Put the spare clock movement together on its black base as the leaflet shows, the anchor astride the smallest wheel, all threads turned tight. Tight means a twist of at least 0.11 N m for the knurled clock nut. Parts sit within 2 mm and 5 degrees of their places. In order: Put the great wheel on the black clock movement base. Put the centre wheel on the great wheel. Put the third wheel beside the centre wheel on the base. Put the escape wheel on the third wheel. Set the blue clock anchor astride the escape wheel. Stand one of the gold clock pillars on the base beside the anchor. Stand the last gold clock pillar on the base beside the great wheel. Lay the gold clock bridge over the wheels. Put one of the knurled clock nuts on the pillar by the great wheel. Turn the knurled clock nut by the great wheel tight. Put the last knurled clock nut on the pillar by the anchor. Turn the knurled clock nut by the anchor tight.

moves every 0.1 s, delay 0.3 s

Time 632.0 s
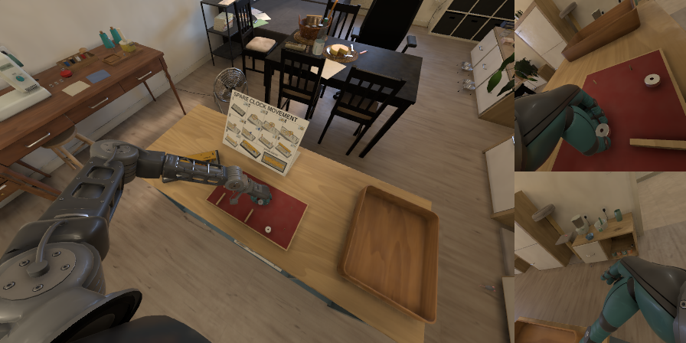C559 R626623171525557578582529451096t515488623i521606624m504606625r487607622e513615109 L504690327500600500400500501019t515471624i524437626m506437625r490460564e404596317 E536559

Lr500500497
hold
L500499500m499506498r500499497
L500493500500499500500
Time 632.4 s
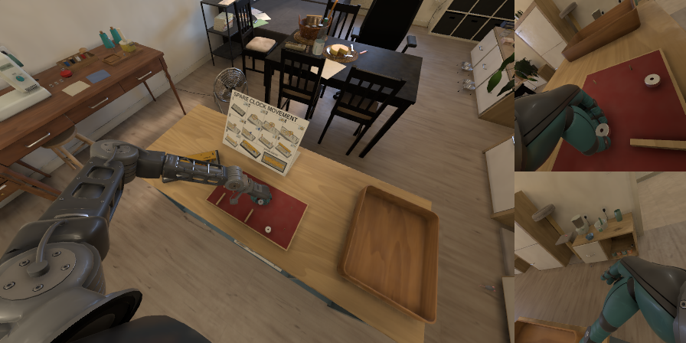C559 R626623171525557578582529451096t515488623i521606624m504606625r487607622e513615109 L504690327500600500400500501018t515471624i523437626m507437625r490460560e404596317 E536559

L500485501500497500500
L499476502500493500500r500499499
L498470503500489500500
L493463507500485500500
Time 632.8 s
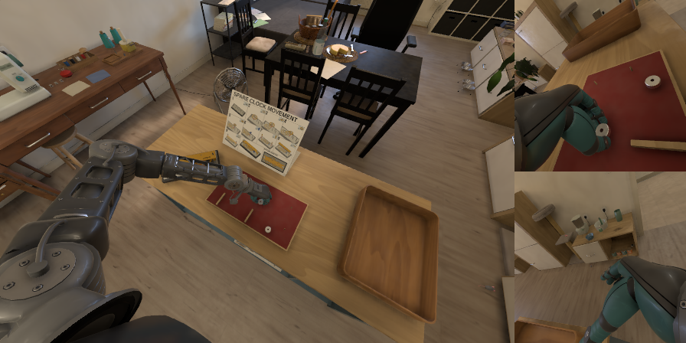C559 R626623171525557578582529451096t515488623i521606624m504606625r487607622e513615109 L504688327500600500400500500018t515470624i523437626m506437625r490459557e403596317 E536559

L487460513500483500500
L478465521500482500500
L471475528499481500500
L467487532499481500500
